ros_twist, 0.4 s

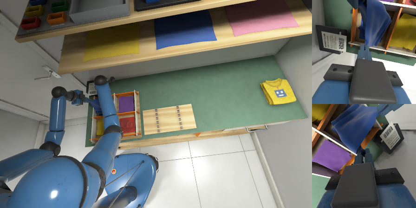R 616 -27 155, 15 34 -93, 54 76 37, 11. L 577 88 156, 17 -23 -96, -99 -1 -17, 2. Base. Camera 114 -463 1044, 39 7 -92, -8 -99 -11

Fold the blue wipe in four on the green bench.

right_twist: {linear: {x: 0.000, y: -0.016, z: 0.050}, angular: {x: 0.07, y: 0.02, z: -0.67}}
right_gripper: {position: 0.006}
left_twist: {linear: {x: 0.009, y: 0.007, z: 0.049}, angular: {x: 0.07, y: -0.16, z: 0.02}}
left_gripper: {position: 0.000}
cmd_vel: {linear: {x: 0.000, y: 0.000}, angular: {z: 0.000}}
